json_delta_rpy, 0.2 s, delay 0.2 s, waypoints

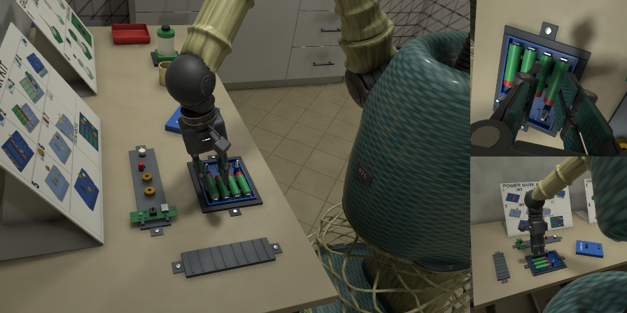R 555 -35 58, -24 1 -97, 97 0 -24, 27. Camera 743 566 609, -28 -73 -62, -95 29 9

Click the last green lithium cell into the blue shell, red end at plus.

{"arm": {"position": {"x": -8.7, "y": 0.4, "z": -1.2}, "rotation": {"roll": 0.1, "pitch": -0.1, "yaw": 0.0}}}
